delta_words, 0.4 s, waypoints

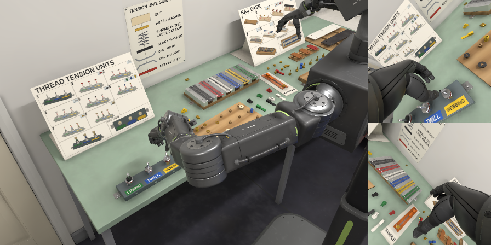R 419 642 1303, 0 100 0, -72 0 69, 81, tips 13 -10 103, 18 89 104, 3 90 105, -11 90 102, -24 88 86. L -109 828 834, -1 100 0, 63 0 -78, 26, tips 12 -20 105, 20 -58 106, 6 -59 105, -9 -34 55, -18 -33 50. Base. Camera 933, -3 65 76, 100 4 0

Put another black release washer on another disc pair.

R away 1 tipaway 0 L right 99 down 49 away 83 cw 5 open 1t500500500i500500500m500500500r500500500l501500500 B500500500
